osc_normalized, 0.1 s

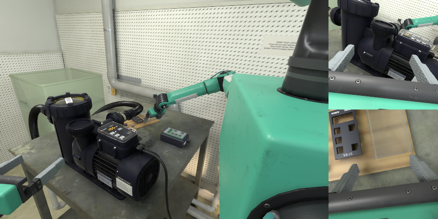R 544 -656 35, 45 -34 -82, -60 -80 1, 100. L 579 65 241, 14 -99 -7, -98 -15 10, 110. Base. Camera 197 288 534, 25 -89 -39, -96 -29 5

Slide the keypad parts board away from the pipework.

[0.004, -0.004, -0.025, 0.000, 0.000, 0.000, -0.82, 0.000, 0.000, 0.000, 0.000, 0.000, 0.000, -1.00, 0.000, 0.000, 0.000]
